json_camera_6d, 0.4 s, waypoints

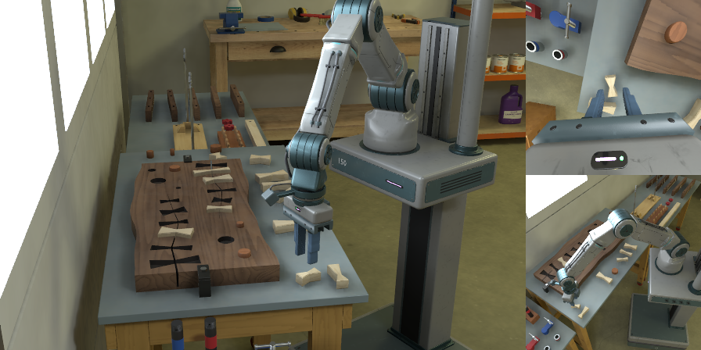R 90 162 1391, -1 93 37, -52 -32 79, 34. Base. Camera 723, 0 -93 -36
{"arm": {"position": [0.090, 0.162, 1.391], "rotation": [-0.852, 0.190, -0.487, -0.523, -0.319, 0.790], "gripper": 0.034}, "base": [0.000, 0.000, 0.000]}

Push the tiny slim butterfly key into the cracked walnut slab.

{"arm": {"position": [0.096, 0.165, 1.390], "rotation": [-0.844, 0.201, -0.497, -0.536, -0.312, 0.785], "gripper": 0.034}, "base": [0.000, 0.000, 0.000]}
